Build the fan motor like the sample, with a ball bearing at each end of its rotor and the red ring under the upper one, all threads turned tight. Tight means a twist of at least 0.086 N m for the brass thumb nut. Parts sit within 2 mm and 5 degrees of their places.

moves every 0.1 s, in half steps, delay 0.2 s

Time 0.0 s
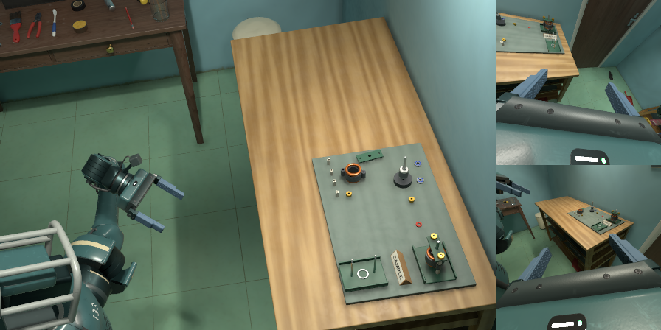C548 R435828406547525585588479457110e390881331 L423824505582545465467487406110e366858570

hold
R500496500 L500496500
R500484500e500484500 L500484500e500484500
R500470500e500468500 L500470500e498470499
R500456500e502456501 L500456500e502456501
R500448500e504448500 L500448500e512448502
R500450500e503452499 L500450500e508450502
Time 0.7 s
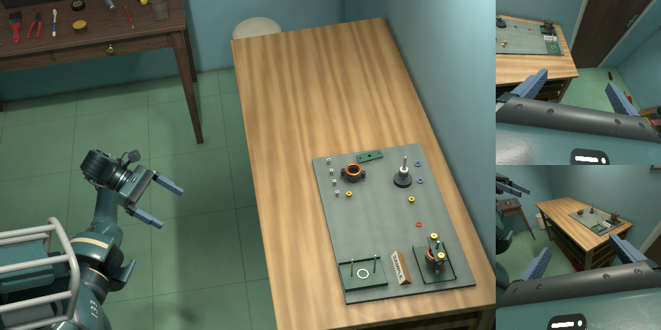C548 R435823406547525585588479457110e391877331 L423820505582545465467487406110e366854570

R500460500e500458500 L500458500e500458500
R500460500e500460500 L500458500e500460500
R500460500e500460500 L500460500e500460500
R500462500e500462500 L500462500e498462499
R500462500e500462500 L500464500e498462499
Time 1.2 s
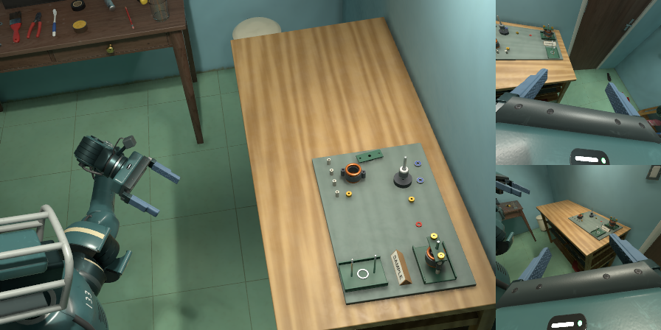C548 R435810406547525585588479457110e391865331 L423807505582545465467487406110e368842570

R500462500e500462500 L500462500e500462500
R500464500e500464500 L500464500e500464500
R500470500e496470500 L500470500e494470499
R500484500e493482501 L500484500e485482498
R500496500
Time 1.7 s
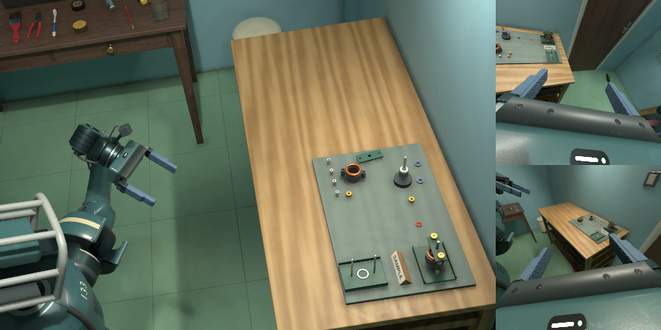C548 R435800406547525585588479457110e391855331 L423797505582545465467487406110e368832570

L500500500
hold
hold
hold
B500501500
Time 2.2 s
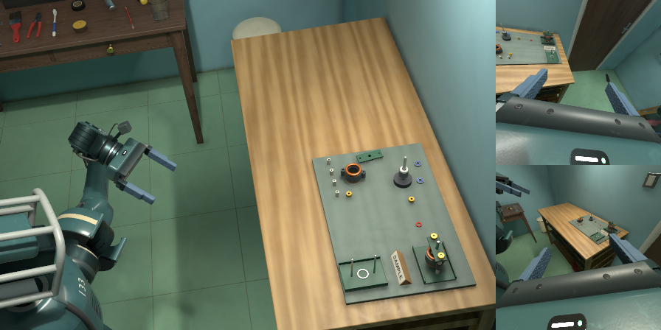C548 R435799406547525585588479457110e390853331 L423796505582545465467487406110e366830570

B502503500
B503507501
B505510501
B506514501
B507517501
B508520501
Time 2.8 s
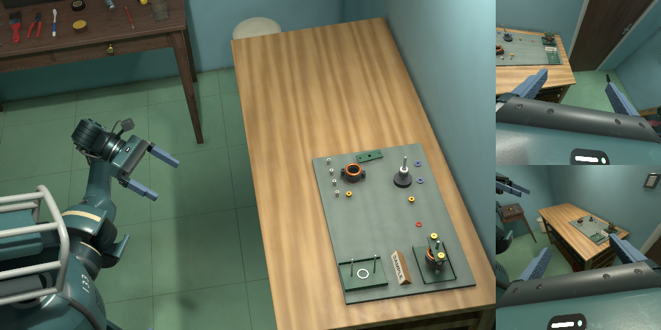C548 R437799408547525585588479458110e393853333 L426796508582545465467487406110e367830572

B510522501
B511525502
B512527502
B513530502
B514532502
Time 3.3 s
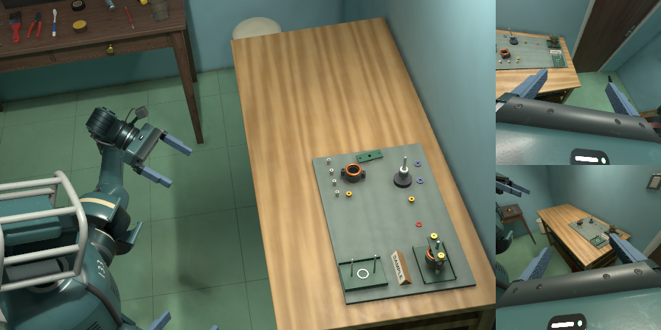C548 R445799419546525585588479458110e401853343 L433796518582545466468487406110e374830581

B514534503
B515535503
B516537503
B517538503
B517539503
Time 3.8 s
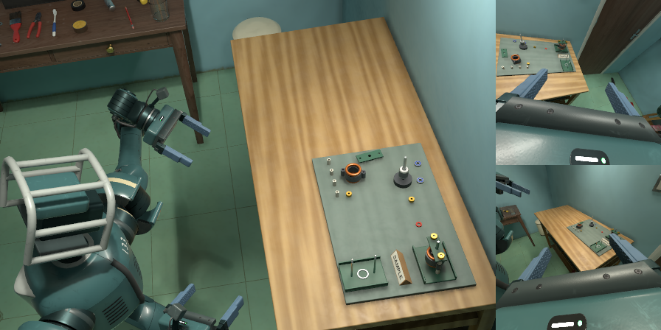C548 R458799435546525585589479459110e413853358 L445796534583545466469487406110e385830596

B517539502
B517540502
B517540503
B517540503
B517539503
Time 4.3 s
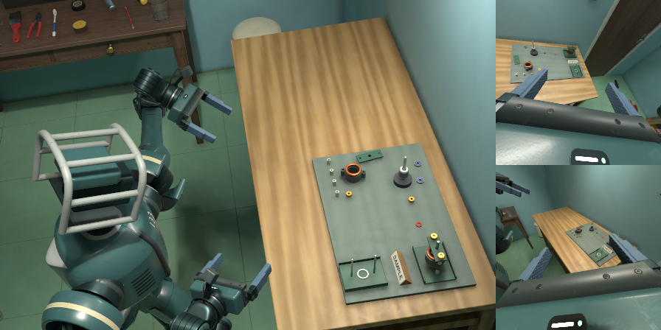C548 R472799454545525586589479460110e429853376 L459796553583545467470487406110e398830614

B517539503
B517538503
B516537503
B515535502
B514533502
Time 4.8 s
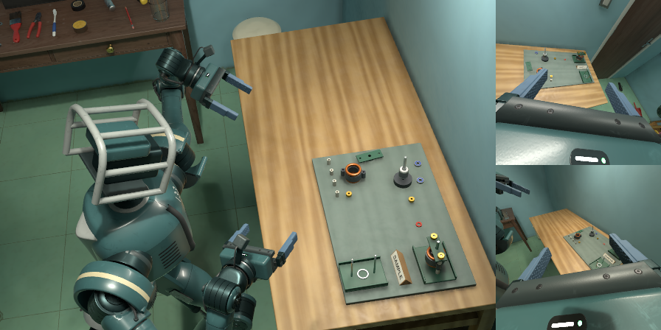C548 R487799473544525586590479461110e444853395 L472796571583545468471487405110e411830632

B514531502
B513529502
B512526502
B510524502
B509521502
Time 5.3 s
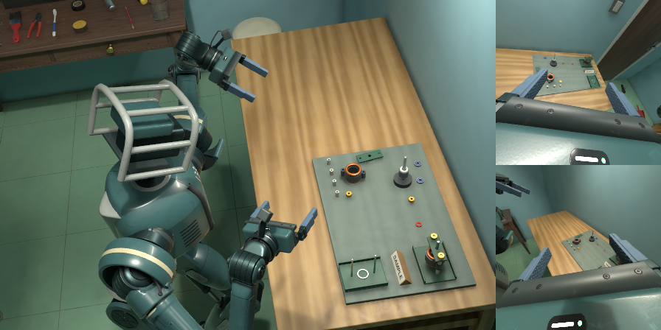C548 R498799488543525587590479461110e456853410 L483796587583545469471487405110e421830647

B508518501
B507515501
B505512501
B504509501
B502506500
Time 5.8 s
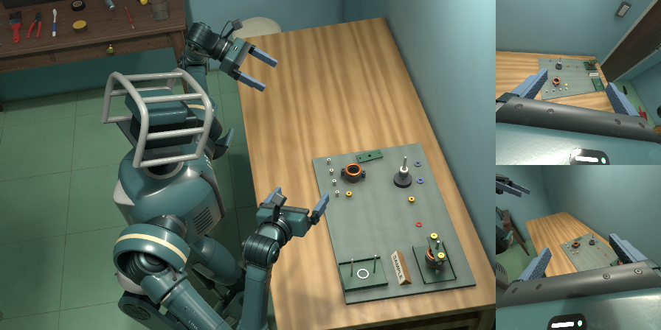C548 R505799497543525587590479462110e464853420 L489796596584545469472487405110e427830657

hold
hold
hold
hold
hold
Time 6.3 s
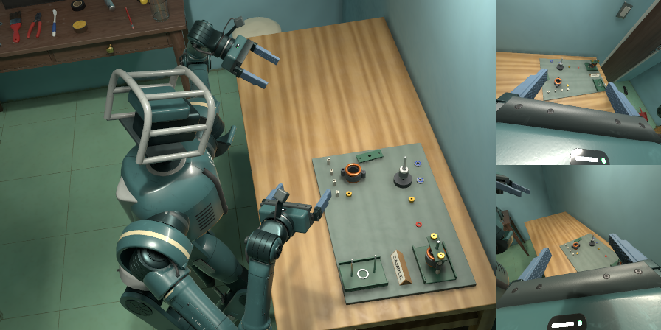C548 R506799499543525587590479462110e466853422 L490796597584545469472487405110e429830659

hold
E499501
E483510
E455527
E422547
E401560
E399561
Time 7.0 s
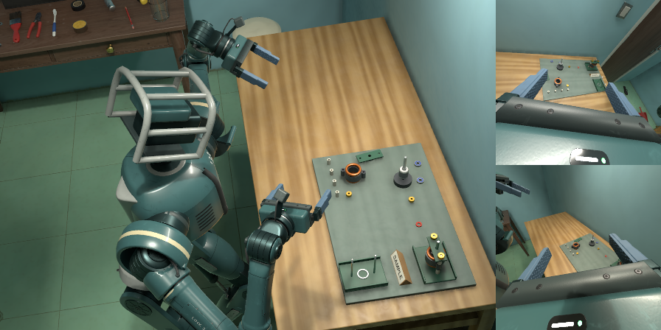C548 R506799499543525587590479462110e466853422 L490796598584545469472487405110e429830659

E419549
hold
hold
hold
hold
